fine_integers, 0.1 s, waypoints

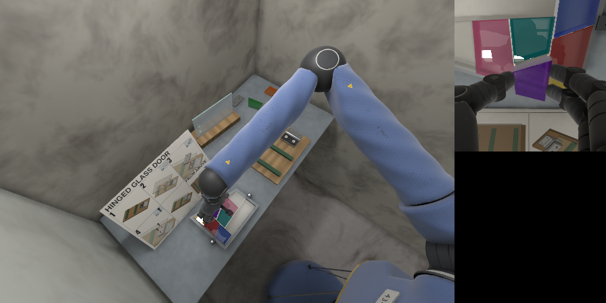R 689 7 55, 7 3 -100, 4 100 3, 41, tips 0 -31 176, 15 33 178, -15 32 178. Base. Camera 465 131 990, 34 -35 -88, -77 -64 -4
68914,654,5490,584,30712,413,4087,0,-3088,17624,1517,3264,17818,-1517,3235,17803,0,0,0

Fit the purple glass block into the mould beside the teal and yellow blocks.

68870,667,5326,582,30708,428,2641,0,-1357,17116,1517,1870,17499,-1517,1854,17481,38,-13,0
